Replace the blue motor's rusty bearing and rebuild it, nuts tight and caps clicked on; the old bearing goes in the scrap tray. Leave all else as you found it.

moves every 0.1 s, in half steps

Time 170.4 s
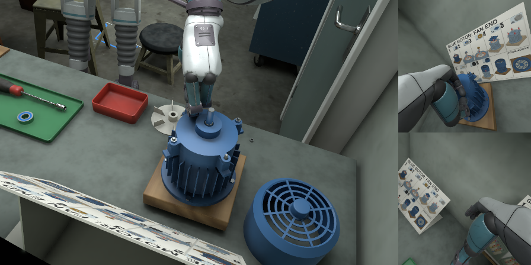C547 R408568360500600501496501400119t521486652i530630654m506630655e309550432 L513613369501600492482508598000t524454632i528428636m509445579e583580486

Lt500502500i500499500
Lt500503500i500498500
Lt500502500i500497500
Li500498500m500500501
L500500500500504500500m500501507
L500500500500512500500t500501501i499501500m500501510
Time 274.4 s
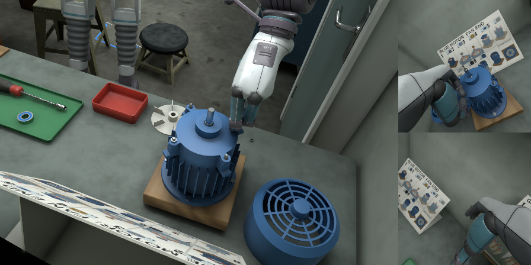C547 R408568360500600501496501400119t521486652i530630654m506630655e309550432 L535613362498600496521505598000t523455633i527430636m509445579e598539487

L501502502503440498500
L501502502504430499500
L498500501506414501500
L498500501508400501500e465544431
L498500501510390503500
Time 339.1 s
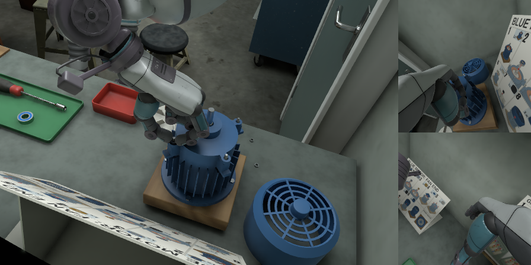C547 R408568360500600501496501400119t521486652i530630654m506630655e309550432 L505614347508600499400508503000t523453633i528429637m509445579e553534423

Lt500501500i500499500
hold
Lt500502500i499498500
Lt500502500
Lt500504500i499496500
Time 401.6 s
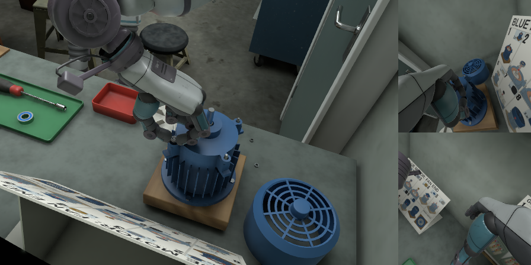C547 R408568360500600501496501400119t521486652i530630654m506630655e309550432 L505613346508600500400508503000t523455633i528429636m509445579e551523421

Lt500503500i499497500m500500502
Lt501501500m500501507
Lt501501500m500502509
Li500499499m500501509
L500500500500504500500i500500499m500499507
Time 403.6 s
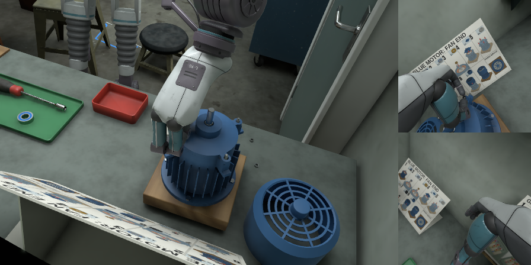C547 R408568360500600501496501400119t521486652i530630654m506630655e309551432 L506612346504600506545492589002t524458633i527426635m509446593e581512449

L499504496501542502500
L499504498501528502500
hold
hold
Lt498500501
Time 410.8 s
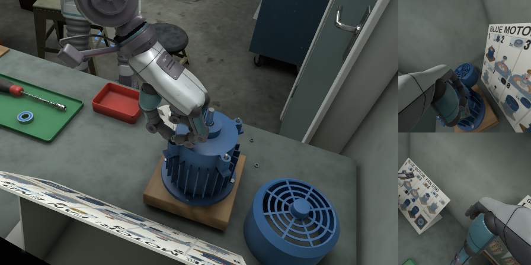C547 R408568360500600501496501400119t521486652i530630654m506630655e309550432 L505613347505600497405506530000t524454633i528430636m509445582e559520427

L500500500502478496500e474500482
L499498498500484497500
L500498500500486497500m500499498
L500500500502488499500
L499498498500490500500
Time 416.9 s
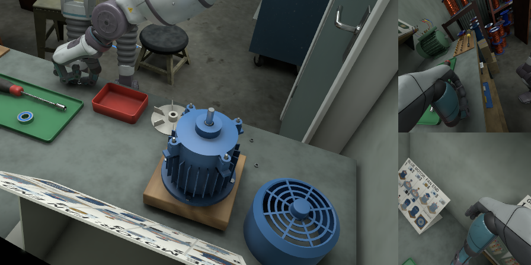C547 R408568360500600501496501400119t521486652i530630654m506630655e309550432 L439658429500600500600500505000t525455633i528430635m509444578e554534424

L502502499t500496498i500504498
Lt500501500i500501500
L500500500i500499500
Lt500501500
Lt500501500i500498500
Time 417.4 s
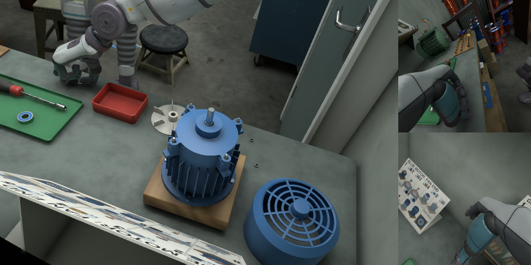C547 R408568360500600501496501400119t521486652i530630654m506630655e309550432 L439658429500600500600500505000t525456633i528430635m509444578e554534424

Lt500503500i500496500m500501505
Lt499502500i499496500m500501507
Lm500500507
Lm500500508
Lm500500507
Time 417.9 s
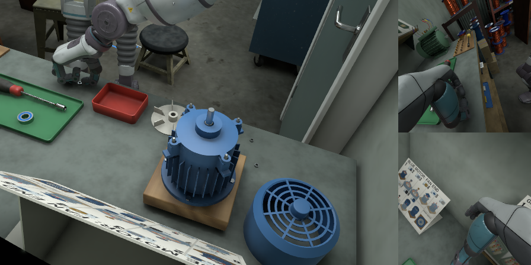C547 R408568360500600501496501400119t521486652i530630654m506630655e309550432 L439658429500600500600500505002t524458633i527425635m509445588e554534424

L500498500m500501506
L500482500
L500464500
L500456500
L500458500
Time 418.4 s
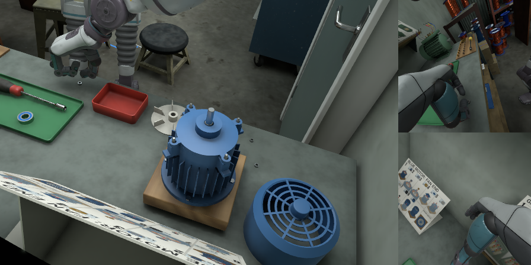C547 R408568360500600501496501400119t521486652i530630654m506630655e309550432 L439650429500600499600500505002t524458633i527425635m509446593e555528424

L500474500
hold
hold
hold
hold
Lt500504505i499494507m499500505
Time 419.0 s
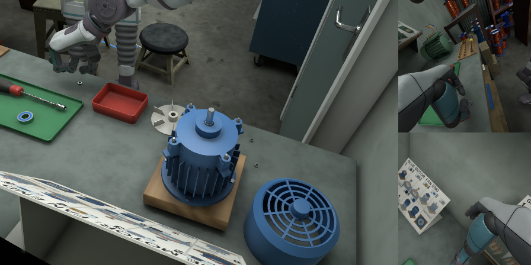C547 R408568360500600501496501400119t521486652i530630654m506630655e309550432 L439648429500600500600500505002t524458633i527425635m509446593e555525424

Lt500519516i499477518m498497525
Lt501535520i500458518m498471550
Lt501547513i504454509m501433554
Lt499537503i506473501m502436534
Lt497521498i507488498m502452510
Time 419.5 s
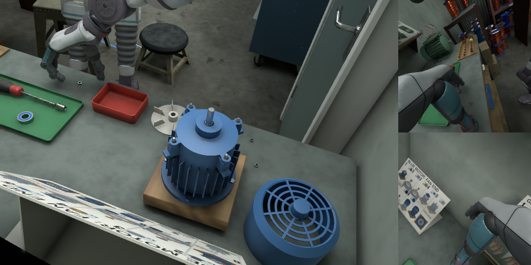C547 R408568360500600501496501400119t521486652i530630654m506630655e309550432 L439648429500600500600500505103t525506654i529374655m508390654e555525424

Lt497508498i505496499m501479500
hold
hold
L502478499t500498500i500505501m500502500
L506452495500498500500t500495501i500509501m500506500e513460508
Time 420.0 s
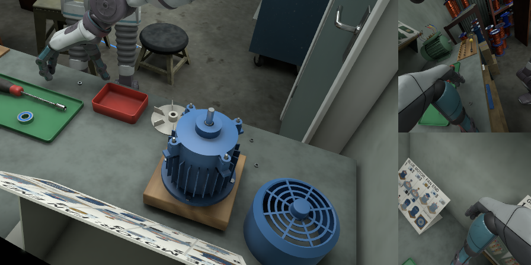C547 R408568360500600501496501400119t521486652i530630654m506630655e309550432 L439647429500600500600500505119t522513652i534372654m509370654e556524424

L517426483500494500500t500492501i500511501m500510500e534450527
L530416473502492499500t500491501i500510500m500511500e550448543
L544414461500490500500t499490501i500510500m500511500e560450556
L555426450500488500500t499489500i500510500m500511500e567466565
L564436442503488500500t500489500i500510500m500511500e571490575
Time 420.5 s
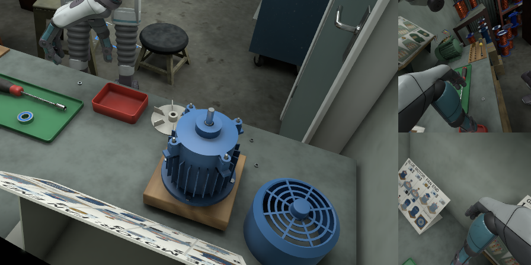C547 R408568360500600501496501400119t521486652i530630654m506630655e309551432 L448626420500600499599500513091t521499654i534389655m509386654e570512437

L569444435502488499500t500489500i500511500m500511500e570514580
L572454433500488500500t500490500i500511500m500511500e567536582
L577462432500486500500t500490500i500504500m500505500e551532571
L579466431502486499500t500492500i500503500m500505500e539512558
L576466428502486499500t500497500m500504500e526500543
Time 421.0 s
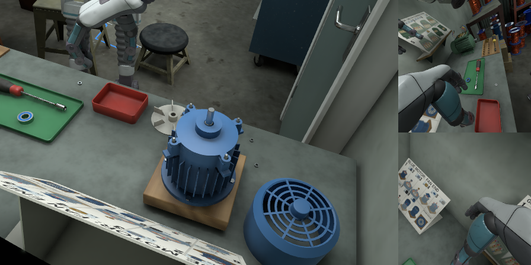C547 R408568360500600501496501400119t521486652i530630654m506630655e309550432 L468613402500600500597500525063t521484653i534401655m509399654e586517457

L576472428500484500500t500498500i500502500e521494536
L578476427499484498500t500498500i500503500
L581474427499486498500t500500499i500501500
L578474427499486498500t500499500
L579478428499486498500e507494513
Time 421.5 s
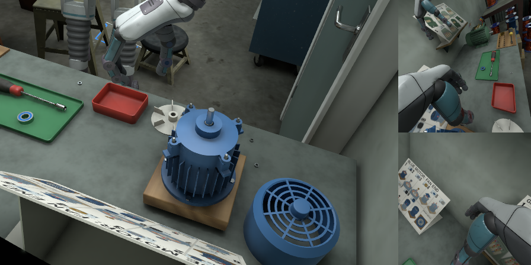C547 R408568360500600501496501400119t521486652i530630654m506630655e309550432 L489605383500600500592500538058t521482653i534403655m509403654e591516465

L579478428500486500500e502492506
L578476427500488500500
L576474428499490498500
L576476431500490497500
L572472433499490498500
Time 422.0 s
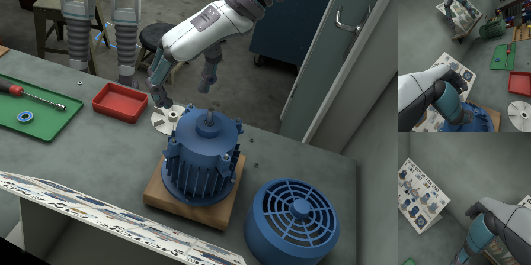C547 R408568360500600501496501400119t521486652i530630654m506630655e309550432 L510599363499600500588500548057t522481653i534403655m509403654e591516465

L557474446499492498500e495492489
L542480462e495490489
L520488480
L507494493
hold
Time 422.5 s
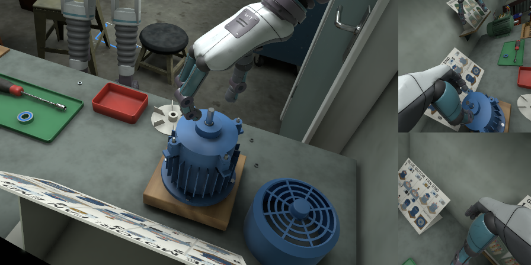C547 R408568360500600501496501400119t521486652i530630654m506630655e309550432 L520594354500600500586500551057t521481653i534403655m509403654e590515464

hold
hold
hold
hold
L501516502
L501534502
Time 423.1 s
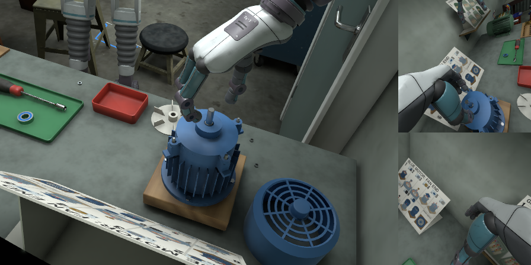C547 R408568360500600501496501400119t521486652i530630654m506630655e309550432 L520596354500600500586500551057t521481653i534403655m509403654e590515464

L501550502
L500550500
L500544500
L500532500e495504494
L500518500
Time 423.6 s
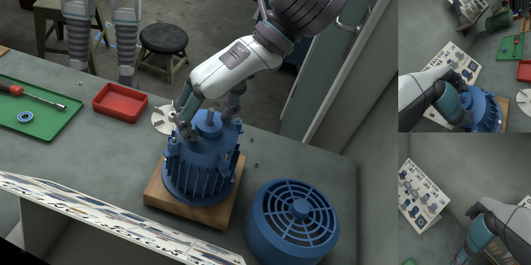C547 R408568360500600501496501400119t521486652i530630654m506630655e309550432 L520608354500600500586500551057t521481653i534403655m509403654e589519462

hold
hold
hold
Lt500498500i500502500m500502500
Lt500495500i500505500m500505500
Li500506500
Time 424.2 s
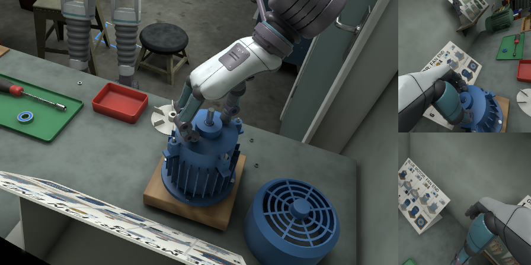C547 R408568360500600501496501400119t521486652i530630654m506630655e309550432 L520608354500600500586500551052t522478653i534406655m509406654e589519462

Lt500495500i500506500m500505500
Lt500496500i500506500m500505500
Lt500496500i500506500m500505500
Lt500501500i500506500m500505500
Lt500499500i500502500m500501500
Lt501485497i499507498m500505498
Lt502470493i498513496m500511496
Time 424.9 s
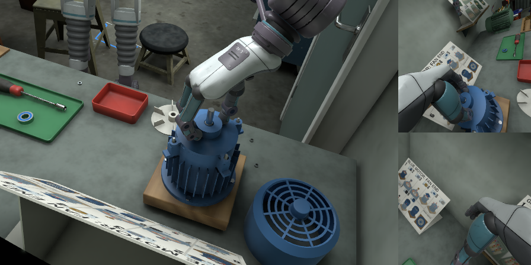C547 R408568360500600501496501400119t521486652i530630654m506630655e309550432 L520608354500600500586500551042t522475654i534414655m509412654e589519462

Lt503461488i498518495m499516494
Li498518495m499516494
L500500500t503463488i498520495m499518494
hold
hold
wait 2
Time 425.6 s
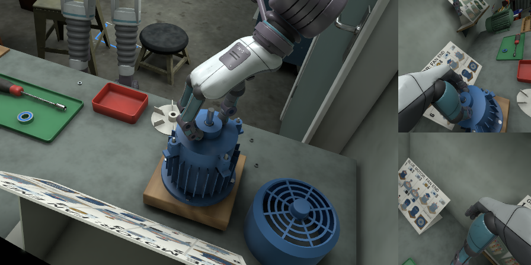C547 R408568360500600501496501400119t521486652i530630654m506630655e309550432 L520608354500600500586500551038t521472653i535415655m508412654e589519462

L500494500
L500484500
L499472498
L500460500
L500442500
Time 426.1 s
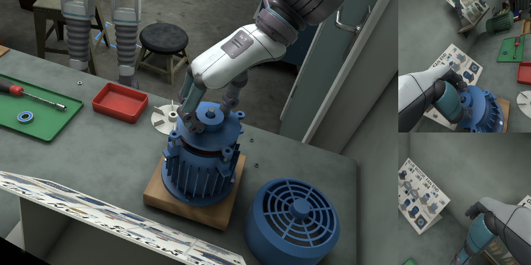C547 R408568360500600501496501400119t521486652i530630654m506630655e309550432 L520601354500600500586500551038t521472653i535415655m508412654e589517463

L500430500e504476509
L497428502500498500500e504474509
L488436504e503478508
L465452510502496499500
L437468516500492500500
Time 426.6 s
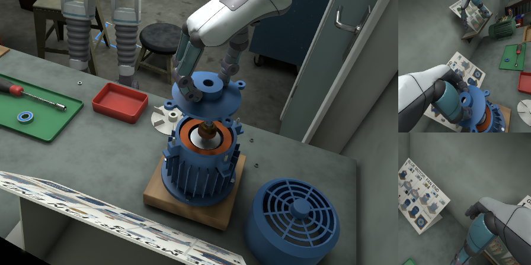C547 R408568360500600501496501400119t521486652i530630654m506630655e309550432 L515585356500600500585500553038t521472653i535415655m508412654e590512465

L416492524500490500500
L407514528500488500500e489486481
L407534525500486500500e484484474
L412548524500484500500t505463488i496520494e478490466
L420562523500482500500e480498465
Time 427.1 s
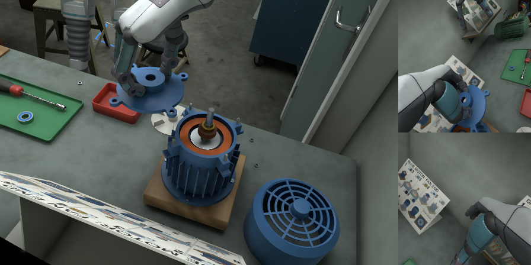C547 R408567360500600500496500400119t521486652i530630654m506630655e309550432 L491592363501600500577499564038t521472653i534415655m508412654e587508459

L428574523498482501500e476508460
L438582520498484501500e476516460
L446582514498484501500e474524460
L454594516500484500500e474540460
L462598512498484501500e477554465
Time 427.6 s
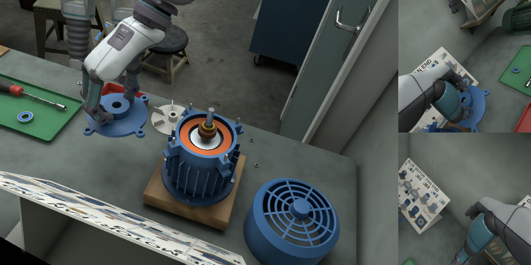C547 R408568360500600501496501400119t521486652i530630654m506630655e309550432 L476616367501600501566499575038t522472653i534415655m508412654e579514447

L471600508498484501500e480564472
L480604507498486501500e481572477
L490598503498488501500e484570484
L495594504499490498500e485568489
L498576501e488556494
